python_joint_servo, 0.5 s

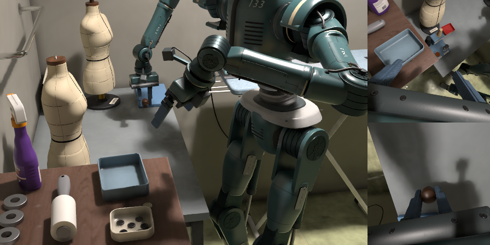R joints 60 100 -116 99 -94 34 -76, 183 -558 74, 1 0 -100, 97 -24 1, 28. L joints 68 62 -58 110 -81 73 -25, 467 194 377, 20 -54 -82, -94 -35 0, 110. Torso joints 487. Base. Camera 1001 1166 872, -45 -78 -42, -86 51 -3
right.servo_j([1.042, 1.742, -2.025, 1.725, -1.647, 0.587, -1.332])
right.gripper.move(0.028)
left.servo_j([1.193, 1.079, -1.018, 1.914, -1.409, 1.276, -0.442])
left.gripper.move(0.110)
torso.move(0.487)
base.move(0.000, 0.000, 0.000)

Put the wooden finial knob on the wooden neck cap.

right.servo_j([1.123, 1.662, -1.776, 1.821, -1.715, 0.926, -1.394])
right.gripper.move(0.000)
